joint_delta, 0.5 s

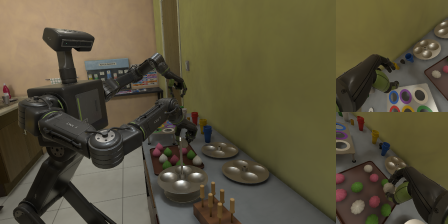R joints 74 18 -73 91 70 -64 27, 494 79 110, -15 14 -98, 69 72 0, 30, tips 15 24 124, 24 69 125, 6 69 126, -10 41 63, -21 39 57. L joints 132 77 -106 122 78 -89 62, 423 354 268, 0 -1 -100, -94 -33 0, 35, tips 15 -22 124, 24 -71 125, 6 -72 126, -10 -41 66, -21 -39 59. Torso joints 412. Base. Camera 645 -784 479, -23 94 -25, 97 22 -7

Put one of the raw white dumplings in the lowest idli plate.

R497580549401588498327485t500503499i500499500m500498499r500500500l500500500 L500501500500500500499499t501500500i500500500m500500500r500500499l500500499 B500500500
